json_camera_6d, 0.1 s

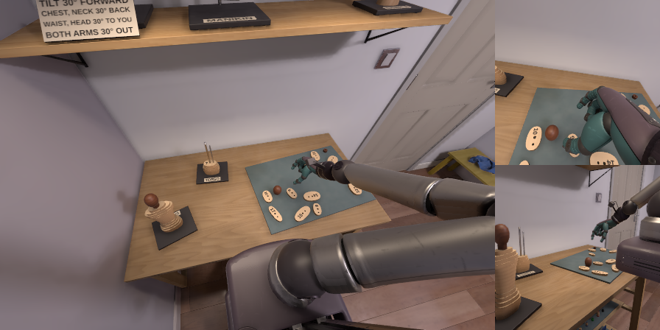R 203 40 785, -46 54 71, 4 -78 62, 41, tips 15 8 124, 15 85 125, 6 43 75, -10 40 67, -21 39 59. Base. Camera 806, 0 -62 -78
{"arm": {"position": [0.203, 0.040, 0.785], "rotation": [-0.888, -0.312, -0.338, 0.038, -0.781, 0.623], "gripper": 0.041, "thumb": [0.015, 0.008, 0.124], "index": [0.015, 0.085, 0.125], "middle": [0.006, 0.043, 0.075], "ring": [-0.010, 0.040, 0.067], "little": [-0.021, 0.039, 0.059]}, "base": [0.000, 0.000, 0.000]}

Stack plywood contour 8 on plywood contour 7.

{"arm": {"position": [0.244, 0.071, 0.780], "rotation": [-0.875, -0.417, -0.246, 0.194, -0.768, 0.611], "gripper": 0.042, "thumb": [0.015, 0.008, 0.124], "index": [0.015, 0.086, 0.125], "middle": [0.006, 0.043, 0.075], "ring": [-0.010, 0.040, 0.067], "little": [-0.021, 0.039, 0.059]}, "base": [0.000, 0.000, 0.000]}
